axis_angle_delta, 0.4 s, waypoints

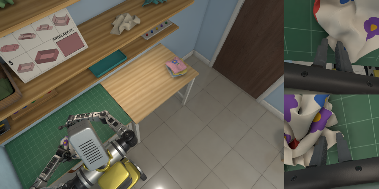R 530 82 785, 1 42 -91, 100 -4 -1, 19. L 347 177 780, 0 -3 -100, -15 -99 3, 16. Base. Camera -280 -73 2303, 38 -32 -86, -68 -73 -3

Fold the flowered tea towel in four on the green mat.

right position: 1.1 0.0 0.0; rotation: 0.44 -0.62 -0.65 0.1; gripper: 4.9
left position: 0.0 0.8 0.0; rotation: 0.92 -0.12 0.37 0.1; gripper: 4.0
base: 0.0 0.0 0.0
